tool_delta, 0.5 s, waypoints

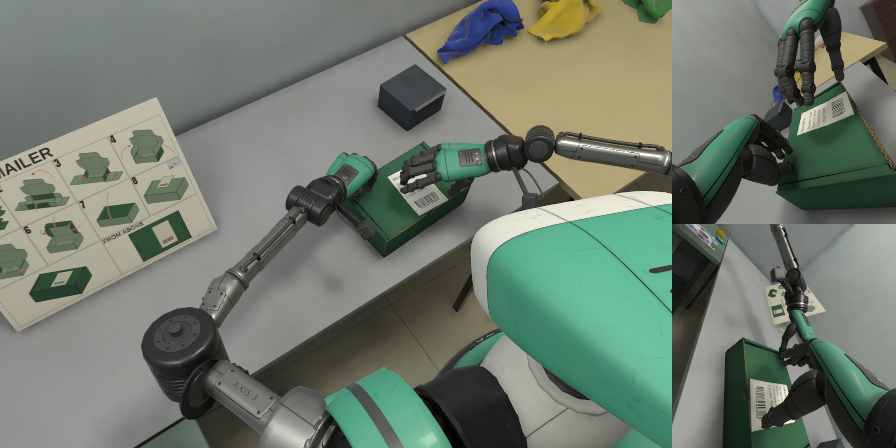R 205 848 605, -34 92 18, -94 -32 -12, 92, tips 15 -7 125, 21 101 126, 4 100 125, -13 101 122, -28 100 105. L 80 886 636, 20 91 36, -54 41 -74, 7, tips 15 -36 124, 21 -58 126, 4 -58 125, -12 -58 122, -28 -61 109. Base. Camera 1777, 2 85 52, 100 -2 0

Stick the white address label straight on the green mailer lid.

R500488514519514464499t500500500i500500500m500501500r500500500l501500499 L500500500500500500501t500500500i500500500m500500500r500500500 B500500500
